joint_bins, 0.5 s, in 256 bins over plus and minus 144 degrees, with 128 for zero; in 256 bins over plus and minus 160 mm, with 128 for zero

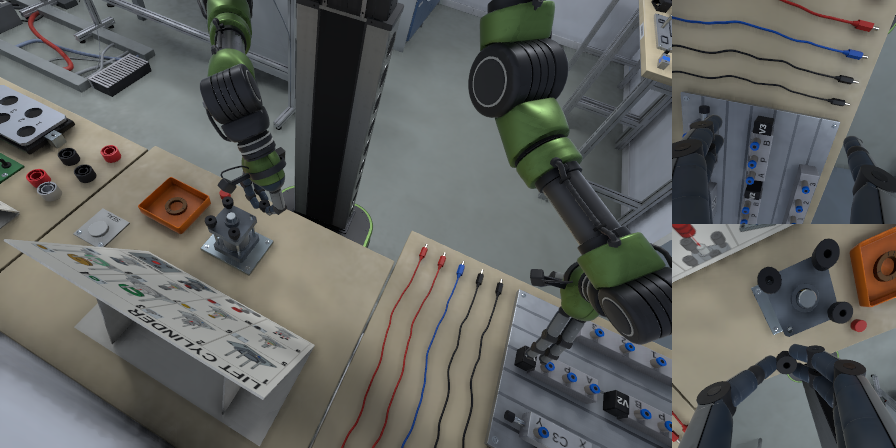R joints -32 -1 98 22 -66 142, 424 31 135, -2 -5 -100, -40 -92 5, 12, tips 0 -15 145, 12 14 147, -12 15 147. L joints 41 32 51 -27 -114 -45, 442 593 141, 0 0 -100, -100 0 0, 126, tips 0 75 145, 12 -74 147, -12 -74 147. Torso joints 845. Base. Camera 807 267 726, -56 -12 -82, -35 93 10

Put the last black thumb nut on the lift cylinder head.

129 128 127 124 131 135 0 128 128 128 128 128 128 128 128 128 128 128 128 128 128 128 255 128 128 128 128 128 128 128 128 128 128 128 128 128
